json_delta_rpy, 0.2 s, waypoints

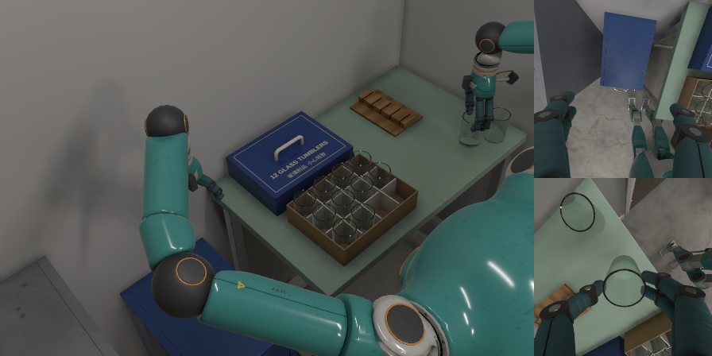R 342 -491 945, 1 0 -100, -77 64 0, 48, tips 0 -33 145, 12 33 146, -12 33 146. L 540 254 1076, 0 0 -100, 0 -100 0, 126, tips 0 75 145, 12 -74 147, -12 -74 147. Base. Camera -168 645 1968, 53 -45 -72, -70 -70 -8

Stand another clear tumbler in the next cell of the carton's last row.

{"right": {"position": {"x": 14.2, "y": 99.0, "z": 20.0}, "rotation": {"roll": 0.2, "pitch": 0.2, "yaw": 0.1}, "grip": 0.27, "thumb": {"thumb_x": 0.0, "thumb_y": 11.1, "thumb_z": -2.1}, "index": {"index_x": 0.0, "index_y": -8.8, "index_z": -1.6}, "middle": {"middle_x": 0.0, "middle_y": -9.7, "middle_z": -1.8}}, "left": {"position": {"x": 0.2, "y": 0.1, "z": -0.2}}, "base": {"forward": -0.4, "left": 0.3, "turn_left": 0.0}}
